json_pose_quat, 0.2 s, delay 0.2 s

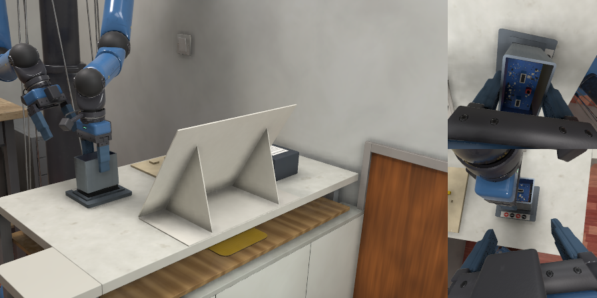R 512 -32 174, 39 37 -84, 68 -73 0, 94. L 578 52 93, 1 4 -100, -90 -44 -3, 62. Base. Camera 1901 -63 562, -90 32 -31, 33 94 4
{"right": {"position": [0.512, -0.032, 0.174], "rotation": [0.105, -0.892, -0.352, -0.262], "gripper": 0.094}, "left": {"position": [0.578, 0.052, 0.093], "rotation": [0.020, -0.848, 0.529, 0.006], "gripper": 0.062}, "base": [0.000, 0.000, 0.000]}

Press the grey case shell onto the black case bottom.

{"left": {"position": [0.580, 0.056, 0.090], "rotation": [0.007, -0.847, 0.531, 0.007], "gripper": 0.053}}
